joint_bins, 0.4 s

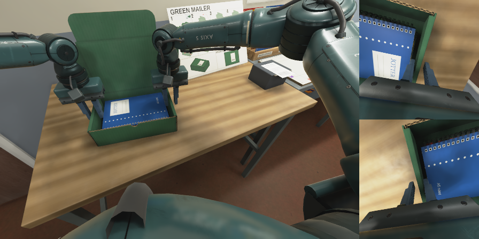R joints 106 19 -112 78 -71 78 -128, 529 -92 48, -2 -1 -100, -1 100 -1, 24. L joints 110 30 -118 85 110 -75 49, 521 164 47, -1 -1 -100, -2 100 -1, 24. Torso joints 267. Base. Head -14 46. Camera 108 -19 395, 67 -17 -72, -24 -97 0

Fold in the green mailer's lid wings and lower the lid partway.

140 128 137 121 136 146 124 55 142 127 134 123 139 111 124 55 128 128 128 128 128 128
